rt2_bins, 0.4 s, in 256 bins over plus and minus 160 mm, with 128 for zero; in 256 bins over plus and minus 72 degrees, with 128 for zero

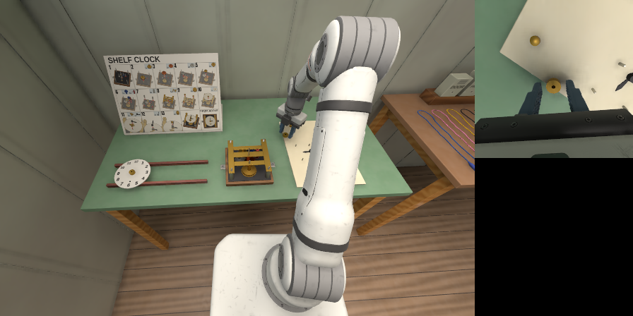R 597 -63 23, 0 0 -100, -69 -72 0, 38. Camera -2 150 625, 60 0 -80, 0 -100 0

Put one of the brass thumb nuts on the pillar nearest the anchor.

0 128 128 122 128 128 128 166
